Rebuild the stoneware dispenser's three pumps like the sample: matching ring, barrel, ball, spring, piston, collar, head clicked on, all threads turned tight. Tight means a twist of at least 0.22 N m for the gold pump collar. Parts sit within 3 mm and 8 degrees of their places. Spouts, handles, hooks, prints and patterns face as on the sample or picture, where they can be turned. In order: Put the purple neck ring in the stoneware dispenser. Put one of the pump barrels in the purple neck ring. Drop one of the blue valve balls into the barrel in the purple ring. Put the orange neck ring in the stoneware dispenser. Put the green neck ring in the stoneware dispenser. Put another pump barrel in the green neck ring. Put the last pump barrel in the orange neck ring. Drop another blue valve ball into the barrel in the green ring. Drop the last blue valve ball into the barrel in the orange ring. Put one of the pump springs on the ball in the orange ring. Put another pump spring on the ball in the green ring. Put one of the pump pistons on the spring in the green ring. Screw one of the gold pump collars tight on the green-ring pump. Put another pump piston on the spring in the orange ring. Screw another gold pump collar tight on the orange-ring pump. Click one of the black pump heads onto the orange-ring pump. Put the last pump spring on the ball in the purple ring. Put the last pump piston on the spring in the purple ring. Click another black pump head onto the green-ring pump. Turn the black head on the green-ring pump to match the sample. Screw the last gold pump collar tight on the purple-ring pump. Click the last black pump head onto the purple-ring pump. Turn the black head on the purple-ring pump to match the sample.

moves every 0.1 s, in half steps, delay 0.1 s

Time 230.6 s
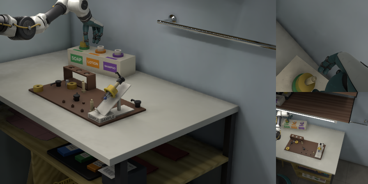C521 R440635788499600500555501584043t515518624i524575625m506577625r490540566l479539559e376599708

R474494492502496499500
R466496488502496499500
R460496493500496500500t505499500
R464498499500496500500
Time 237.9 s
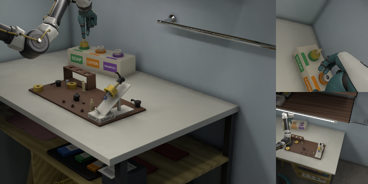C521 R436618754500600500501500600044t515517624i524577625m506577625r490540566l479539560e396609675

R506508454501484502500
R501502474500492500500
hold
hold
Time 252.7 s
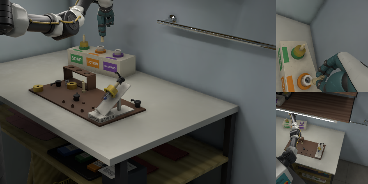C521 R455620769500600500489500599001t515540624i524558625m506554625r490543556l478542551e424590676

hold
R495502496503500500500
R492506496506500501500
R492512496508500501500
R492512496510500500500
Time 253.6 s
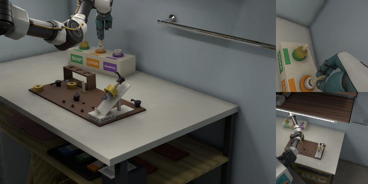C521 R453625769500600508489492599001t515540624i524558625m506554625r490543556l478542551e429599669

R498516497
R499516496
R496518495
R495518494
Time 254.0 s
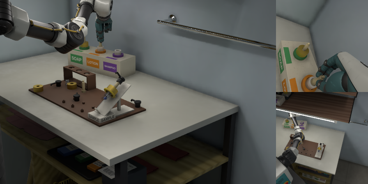C521 R452627770500600510489490599001t515540624i524557625m506554625r490543556l478542551e429600668

R496512495
hold
R498502497
R498496497
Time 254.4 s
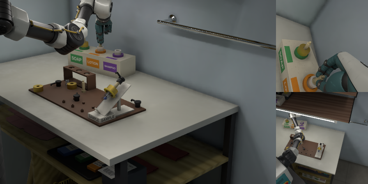C521 R452629769500599510489490599001t515540624i524558625m506554625r490543556l478542551e429601668

Rt500512496i498489496
R498496497
Ri498488495m500497499
hold
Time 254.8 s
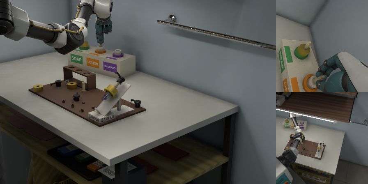C521 R452629769500600509489491599001t515540624i524557625m506554625r490543556l478542551e429601668

hold
hold
hold
Rt503516494i497493498m499494497
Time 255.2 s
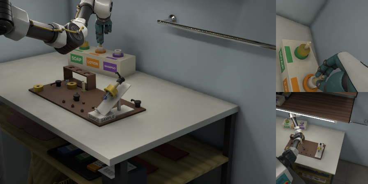C521 R452629769500600509489491599001t514540624i525556625m506554625r490543556l478542551e429601668

hold
Rt502510496i498498499m500499498r500499501l500500501
R499494496t501491500i500510500m501513500r500499502l501499504
Rt500475501i502521500m501525501r500497506l501498506
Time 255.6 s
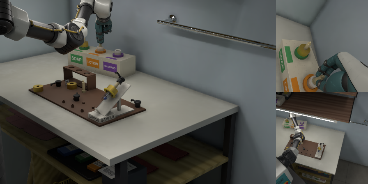C521 R452629769500600509489491599001t515540624i524558626m506554625r490543556l478542551e429601668

Rt500470501i501521500r500498506l500499504
R498494497i499516499m500518500r500499504
R498492497i498507500r500500502l500500502
R498484497t500497500r500500502
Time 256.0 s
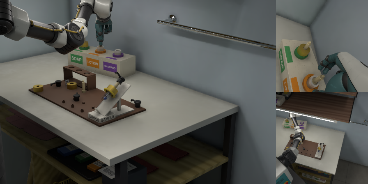C521 R452629769500600509489491599050t515514624i525580625m507579626r490540562l478540556e429601668

R498474497m500501500r500500502
R496460495r500500502l500500501
R493454490r500500502
R477466479500494500500
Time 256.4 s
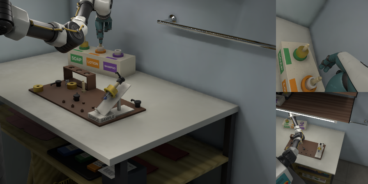C521 R452625769500600509489491599057t515511624i523583626m507583625r490540564l478540558e429599669

R459488465500488500500l501499501
R443508453499476498500
R432514446499468498500
R428514444499462498500
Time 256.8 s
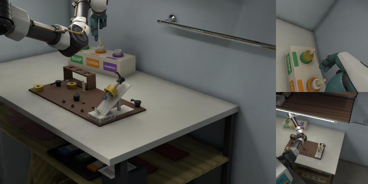C521 R447622765500600509484491598057t515511624i523583626m506583625r490540566l479539559e435603662

R432512446499460498500
R438512449497458500500
R443512453497458500500
R444512454498458501500
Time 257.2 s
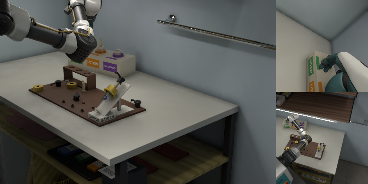C521 R432626754499600508456493589057t515511624i523583626m506583625r490540566l479539560e443603653

R447510455500458500500
R450510452499458498500
R454512452499460498500
R456514450497460500500
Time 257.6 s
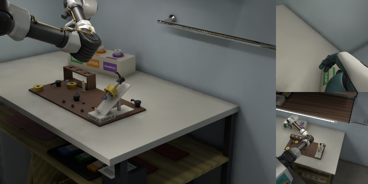C521 R422629745498600507432494573057t515511624i523583626m506583625r490540566l479539560e447602648

R459514451497460500500
R462514451497460500500
R463514450499458498500
R465514446499460498500
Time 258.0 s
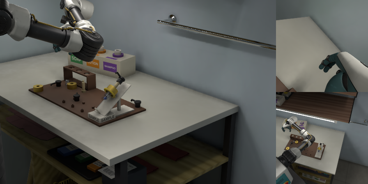C521 R414632736497600505415495552057t515511624i523583626m506583625r490540566l479539560e449601646

R466516443499460498500
R468516444498460497500
R470518443498458497500
R469518441497458500500
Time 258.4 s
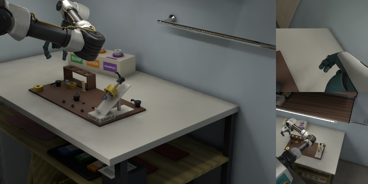C521 R407636725498600503404497527057t515511624i523583626m506583625r490540566l479539560e451600644

R471520437497460500500
R471520434499460498500
R471522434499460498500
R468524429498460497500
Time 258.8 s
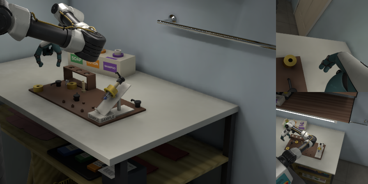C521 R402641713499600502400499499057t515511624i523583626m506583625r490540566l479539560e452600641

R466526423496460498500
R467526425497464500500
R469526431497468500500
R479526451499480498500
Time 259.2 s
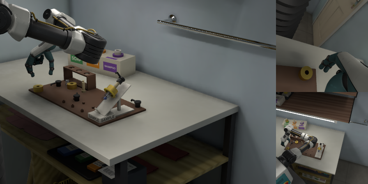C521 R395646699500600500404500472057t515511624i523583626m506583625r490540566l479539560e453601638

R487524472
R494516492
hold
R500500500
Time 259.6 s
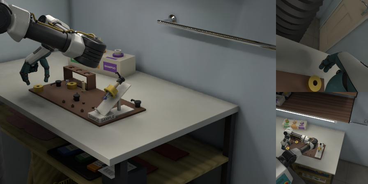C521 R393651692500600500407500464057t515511624i523583626m506583625r490540566l479539560e453605636

hold
hold
hold
R497496500
R498496501
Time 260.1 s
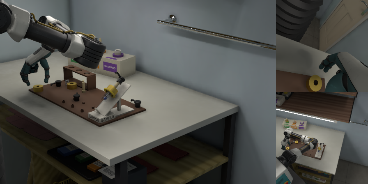C521 R393652692500600499407500464057t515511624i523583626m506583625r490540566l479539560e453605636

R497498502
hold
hold
hold
